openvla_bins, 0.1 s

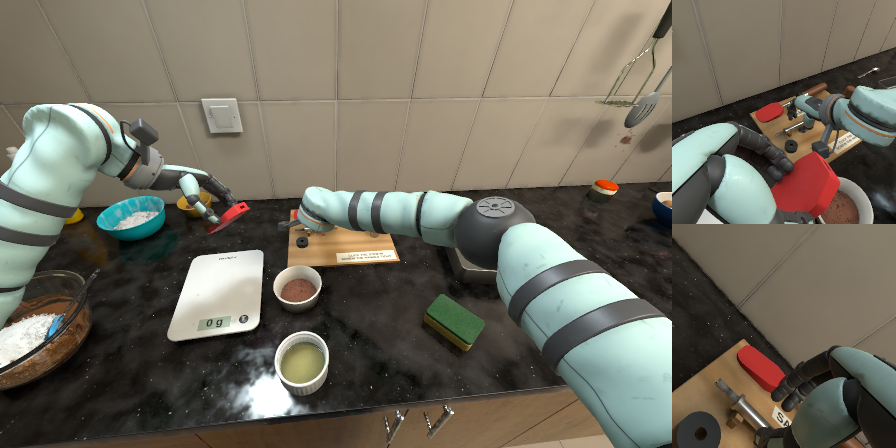R -58 -3 703, -4 59 81, -9 -81 58, 25, tips 13 20 104, 18 58 106, 3 59 105. L -192 -19 457, 62 75 22, -12 37 -92, 39, tips 10 -15 104, 18 -64 105, 3 -67 106. Base. Head -6 33. Camera 496, 1 -78 -63

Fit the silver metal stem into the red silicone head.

129 129 130 128 128 128 82 128 128 128 128 128 128 128 128 128 128 128 128 128 128 128 75 128 128 128 128 128 128 128 128 128 128 128 128 128 128
